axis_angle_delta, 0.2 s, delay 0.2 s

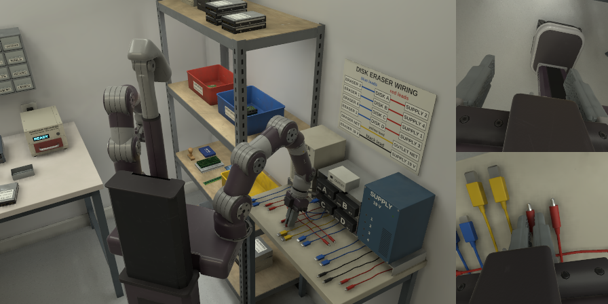R 325 -340 16, -25 18 -95, 71 70 -6, 9. L 323 258 241, 0 0 -100, 0 -100 0, 94. Base. Camera -995 -553 1138, 81 29 -51, 31 -95 -4

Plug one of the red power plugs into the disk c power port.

right position: 0.0 0.3 3.8; rotation: -0.36 -0.05 -0.93 7.3; gripper: 0.0
left position: 0.0 0.0 0.0; rotation: -0.29 -0.96 0.04 0.1
base: 0.0 0.0 0.0
